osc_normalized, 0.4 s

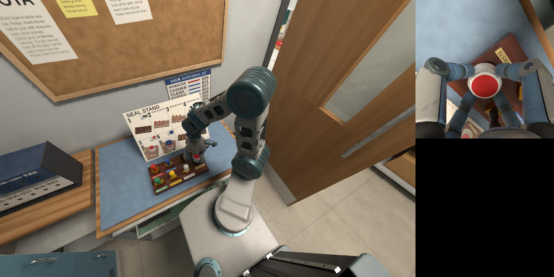R 392 10 80, 0 0 -100, -14 99 0, 50, tips 0 -35 156, 35 0 157, 0 34 157, -33 0 157. Base. Head -26 52. Camera 7 131 750, 55 -27 -79, -44 -90 0

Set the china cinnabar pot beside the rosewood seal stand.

[-0.006, 0.013, -0.005, 0.000, 0.000, 0.000, 0.56, 0.000, 0.000, 0.000, 0.000, 0.000, 0.000, 0.000, 0.000, 0.000, 0.000, 0.000, 0.000, 0.000, 0.000, 0.000, 0.000, 0.000]
